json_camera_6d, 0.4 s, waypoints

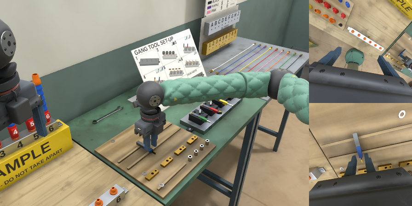R -14 150 977, 0 85 53, 65 -40 64, 24. L -258 86 522, 0 85 53, 39 -49 78, 110. Camera 1559, 0 -85 -53
{"right": {"position": [-0.014, 0.150, 0.977], "rotation": [-0.759, -0.346, 0.552, 0.651, -0.403, 0.643], "gripper": 0.024}, "left": {"position": [-0.258, 0.086, 0.522], "rotation": [-0.919, -0.211, 0.333, 0.395, -0.487, 0.779], "gripper": 0.110}}

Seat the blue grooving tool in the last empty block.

{"right": {"position": [-0.013, 0.165, 0.986], "rotation": [-0.756, -0.356, 0.549, 0.654, -0.401, 0.641], "gripper": 0.024}, "left": {"position": [-0.258, 0.086, 0.522], "rotation": [-0.919, -0.212, 0.333, 0.395, -0.488, 0.779], "gripper": 0.110}}
